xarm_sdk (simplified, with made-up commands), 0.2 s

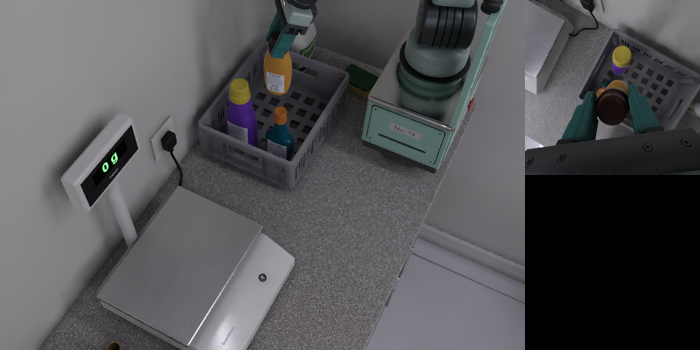R 300 197 369, 29 24 -93, 63 -78 0, 41. Camera -170 1100 1334, 28 -50 -82, -88 -48 -1
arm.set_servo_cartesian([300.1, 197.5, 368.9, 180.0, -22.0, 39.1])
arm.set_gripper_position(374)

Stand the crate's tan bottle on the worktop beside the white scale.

arm.set_servo_cartesian([270.6, 243.0, 385.9, 180.0, -22.0, 43.1])
arm.set_gripper_position(288)
